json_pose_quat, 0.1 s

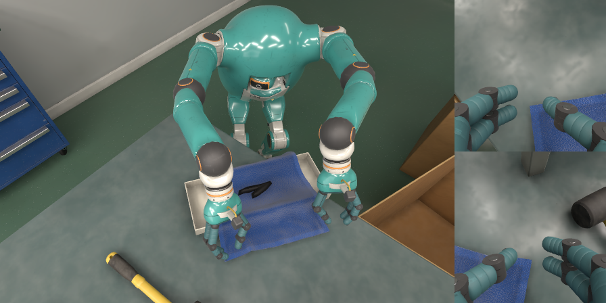R 828 -222 109, 51 10 -85, 40 -91 14, 25, tips 0 -22 146, 12 20 146, -12 20 146. L 778 55 109, 47 12 -88, -2 -99 -15, 25, tips 0 22 146, 12 -21 146, -12 -21 146. Camera 1039 -243 773, -60 5 -80, 9 100 -1
{"right": {"position": [0.828, -0.222, 0.109], "rotation": [0.012, 0.938, 0.217, 0.272], "gripper": 0.025, "thumb": [0.000, -0.022, 0.146], "index": [0.012, 0.020, 0.146], "middle": [-0.012, 0.020, 0.146]}, "left": {"position": [0.778, 0.055, 0.109], "rotation": [0.068, -0.968, 0.028, -0.240], "gripper": 0.025, "thumb": [0.000, 0.022, 0.146], "index": [0.012, -0.021, 0.146], "middle": [-0.012, -0.021, 0.146]}}

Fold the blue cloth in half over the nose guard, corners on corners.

{"right": {"position": [0.828, -0.223, 0.085], "rotation": [0.015, 0.938, 0.218, 0.270], "gripper": 0.026, "thumb": [0.000, -0.022, 0.145], "index": [0.012, 0.021, 0.146], "middle": [-0.012, 0.021, 0.147]}, "left": {"position": [0.778, 0.055, 0.085], "rotation": [0.068, -0.968, 0.028, -0.241], "gripper": 0.026, "thumb": [0.000, 0.022, 0.145]}}
